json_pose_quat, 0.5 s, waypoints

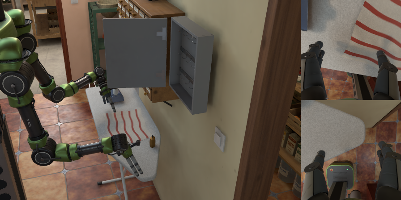R 550 -220 946, 39 1 -92, 5 -100 2, 126, tips 0 -75 146, 12 74 147, -12 74 147. L 545 402 944, 18 -2 -98, 20 -98 6, 126, tips 0 75 145, 12 -74 147, -12 -74 147. Camera 246 -1487 2075, 26 83 -50, 95 -30 0
{"right": {"position": [0.550, -0.220, 0.946], "rotation": [0.003, 0.980, 0.027, 0.198], "gripper": 0.126, "thumb": [0.000, -0.075, 0.146], "index": [0.012, 0.074, 0.147], "middle": [-0.012, 0.074, 0.147]}, "left": {"position": [0.545, 0.402, 0.944], "rotation": [0.019, 0.991, 0.101, 0.090], "gripper": 0.126, "thumb": [0.000, 0.075, 0.145], "index": [0.012, -0.074, 0.147], "middle": [-0.012, -0.074, 0.147]}}

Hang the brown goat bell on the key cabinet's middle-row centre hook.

{"right": {"position": [0.551, -0.221, 0.945], "rotation": [0.002, 0.980, 0.027, 0.199]}, "left": {"position": [0.546, 0.402, 0.944]}}
